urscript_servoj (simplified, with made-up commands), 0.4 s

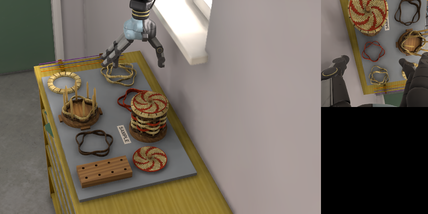R joints 0 67 21 78 -37 48 -125, 800 134 211, -7 -15 -99, -95 31 2, 145, tips 0 -85 176, 30 124 157, 0 83 178, -30 123 159. Torso joints 857. Base. Camera 119 -1235 1315, 38 66 -65, 89 -45 7
servoj([-0.0050, 1.1743, 0.3620, 1.3650, -0.6477, 0.8453, -2.1744])
rq_move(13)
set_thumb([0.000, -0.085, 0.176])
set_index([0.030, 0.124, 0.157])
set_middle([0.000, 0.083, 0.178])
set_ring([-0.030, 0.123, 0.159])
set_torso([0.857])
set_base([0.000, 0.000, 0.0000])

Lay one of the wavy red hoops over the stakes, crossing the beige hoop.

servoj([-0.0848, 1.2322, 0.3297, 1.2954, -0.7434, 0.9008, -2.2785])
rq_move(14)
set_index([0.030, 0.123, 0.158])
set_ring([-0.030, 0.125, 0.156])
set_base([0.000, 0.000, -0.0001])
